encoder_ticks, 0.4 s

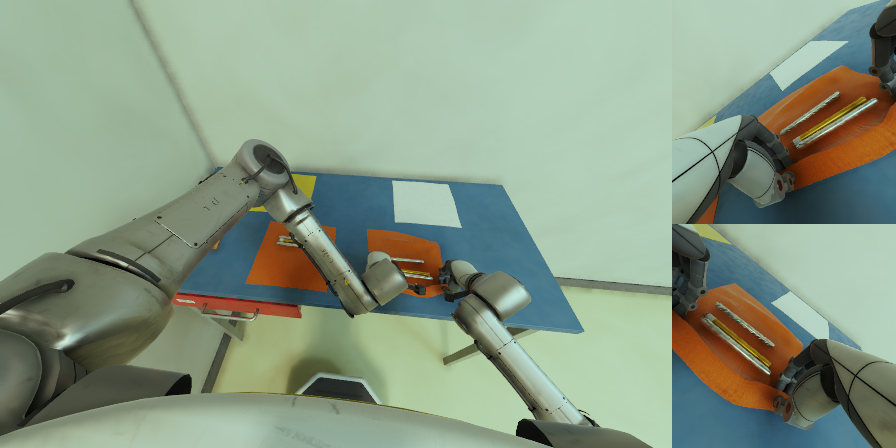R joints -7 37 -26 130 6 -75 41, 457 -293 147, 1 -1 -100, 100 1 1, 6, tips 18 43 131, 24 64 133, 6 68 134, -11 67 131. L joints 81 13 -117 114 31 -83 140, 463 -92 147, 0 -1 -100, -100 -1 0, 6, tips 18 -43 131, 24 -64 133, 6 -66 133, -11 -66 132. Torso joints 849. Base. Head 6 50. Camera 131 6 796, 64 7 -77, 11 -99 0
1970,2472,1749,3531,2113,1199,2511,6,18,43,131,24,64,133,6,68,134,-11,67,131,2972,2193,721,3344,2399,1105,3638,6,18,-43,131,24,-64,133,6,-66,133,-11,-66,132,849,0,0,2048,2117,2618

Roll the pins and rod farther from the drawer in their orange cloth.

1974,2471,1749,3527,2115,1199,2511,0,17,47,130,24,61,133,6,65,134,-11,62,131,2972,2195,723,3341,2400,1110,3634,0,17,-47,131,24,-60,133,6,-63,134,-11,-62,132,849,0,0,2048,2118,2618
